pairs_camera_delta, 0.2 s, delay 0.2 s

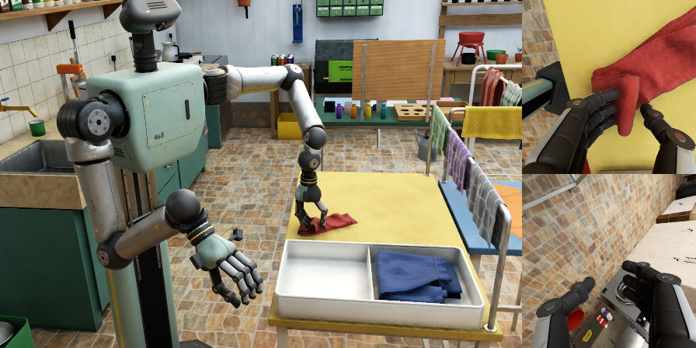R -40 263 1079, 56 82 -9, 58 -47 -67, 40, tips 0 -30 145, 23 28 147, 0 28 147, -23 28 147. L 166 168 1792, 0 92 38, 95 12 -30, 35, tips 0 57 145, 23 4 145, 0 4 145, -23 4 144. Base. Camera 869, -4 -93 -37

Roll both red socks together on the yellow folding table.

R: position x=+0 y=+0 z=+0 rotation rx=+0.1 ry=+0.0 rz=-0.1 grip=-1 thumb thumb_x=+0 thumb_y=+0 thumb_z=+0 index index_x=+0 index_y=+0 index_z=+0 middle middle_x=+0 middle_y=+0 middle_z=+0 ring ring_x=+0 ring_y=+0 ring_z=+0 | L: position x=+0 y=-4 z=-2 grip=+5 thumb thumb_x=+0 thumb_y=+6 thumb_z=+0 index index_x=+0 index_y=+0 index_z=+0 middle middle_x=+0 middle_y=+0 middle_z=+0 ring ring_x=+0 ring_y=+0 ring_z=+0 | base forward=+0 left=+0 turn_left=+0.0
